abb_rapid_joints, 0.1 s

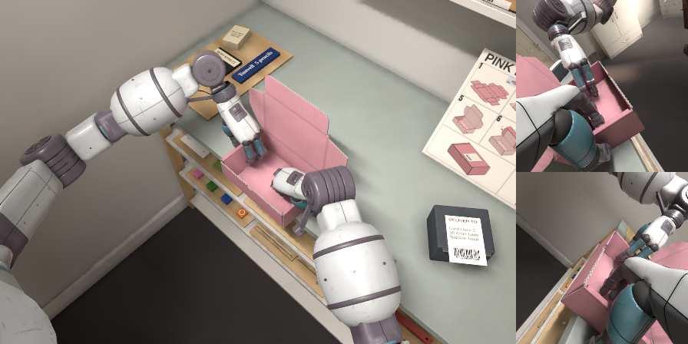R joints 91 23 -60 95 69 -69 -35, 753 94 826, 25 -2 -97, 0 100 -2, 80, tips 21 8 153, 30 108 155, 5 109 155. L joints 82 47 -38 85 95 -89 -65, 761 299 836, 3 -1 -100, 1 100 -1, 17, tips 22 -42 152, 30 -80 154, 6 -80 154. Torso joints 354. Base. Camera 339 -284 1780, 35 45 -82, 72 -69 -7
T_ROB_R: MoveAbsJ [91.1,23.3,-60.3,95.4,69.1,-69.0,-35.0], vmax, fine, tool0;
T_ROB_R: g_MoveTo 80.3;
T_ROB_R: Set_thumb [20.8,7.7,152.9];
T_ROB_R: Set_index [29.9,108.3,154.6];
T_ROB_R: Set_middle [5.4,108.6,154.6];
T_ROB_L: MoveAbsJ [82.2,46.9,-38.2,84.5,95.1,-88.6,-65.2], vmax, fine, tool0;
T_ROB_L: g_MoveTo 17.2;
T_ROB_L: Set_thumb [22.1,-42.3,152.0];
T_ROB_L: Set_index [30.1,-79.8,153.7];
T_ROB_L: Set_middle [6.3,-80.1,153.5];
Set_torso [353.9];
Set_base [0.0,0.0,0.0];

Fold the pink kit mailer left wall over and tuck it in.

T_ROB_R: MoveAbsJ [91.5,22.8,-61.6,94.5,68.1,-70.1,-35.0], vmax, fine, tool0;
T_ROB_R: g_MoveTo 78.9;
T_ROB_R: Set_thumb [20.9,7.8,152.9];
T_ROB_R: Set_index [32.8,104.7,155.4];
T_ROB_R: Set_middle [5.4,108.4,154.6];
T_ROB_L: MoveAbsJ [82.5,46.8,-38.3,84.1,94.8,-88.9,-65.2], vmax, fine, tool0;
T_ROB_L: g_MoveTo 1.5;
T_ROB_L: Set_thumb [24.0,-66.2,142.5];
T_ROB_L: Set_index [29.5,-62.3,147.2];
T_ROB_L: Set_middle [6.7,-70.4,150.4];
Set_base [0.1,0.0,0.0];
